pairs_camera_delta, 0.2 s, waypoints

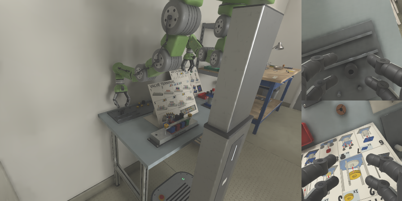R 330 -277 1342, -4 92 40, -94 10 -32, 42, tips 19 -29 147, 18 29 147, -18 28 147, -18 -28 147. L -205 33 1063, 6 99 14, -94 10 -32, 41, tips 19 29 147, 18 -28 147, -18 -29 147, -18 28 147. Base. Camera 551, 4 -92 -40

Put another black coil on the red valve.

R: position x=+1 y=+0 z=-1 rotation rx=+0.0 ry=+0.0 rz=+0.0 grip=-1 thumb thumb_x=+0 thumb_y=+0 thumb_z=+0 index index_x=+0 index_y=+0 index_z=+0 middle middle_x=+0 middle_y=+0 middle_z=+0 ring ring_x=+0 ring_y=+0 ring_z=+0 | L: position x=+1 y=+0 z=-1 rotation rx=+0.4 ry=-0.1 rz=+0.4 grip=-1 thumb thumb_x=+0 thumb_y=+0 thumb_z=+0 index index_x=+0 index_y=+0 index_z=+0 middle middle_x=+0 middle_y=+0 middle_z=+0 ring ring_x=+0 ring_y=+0 ring_z=+0 | base forward=+0 left=+0 turn_left=+0.0
